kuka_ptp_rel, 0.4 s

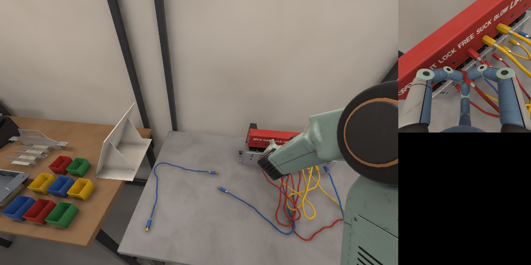R joints -6 24 123 49 -36 114, 581 -51 1027, 75 -37 -56, -67 -41 -62, 12, tips 0 -12 131, 14 6 131, -13 9 131. Torso joints 305. Base. Camera 54 222 1565, 75 11 -66, 14 -99 0

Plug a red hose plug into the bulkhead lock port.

PTP_REL {A1 0.19, A2 -0.84, A3 -1.40, A4 2.21, A5 1.50, A6 -2.89}
GRIP(0.4)
SET_middle({middle_x -1.3, middle_y 0.0, middle_z 0.2})
